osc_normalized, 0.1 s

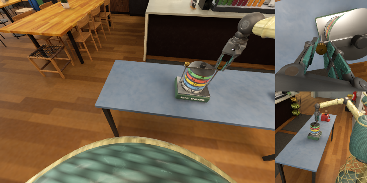R 780 -363 270, 0 0 -100, 44 90 0, 27. Base. Camera 126 14 700, 62 13 -77, 21 -98 0

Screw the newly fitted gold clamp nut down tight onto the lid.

[0.000, 0.000, 0.000, 0.000, 0.000, -0.312, 1.00, 0.000, 0.000, 0.000]
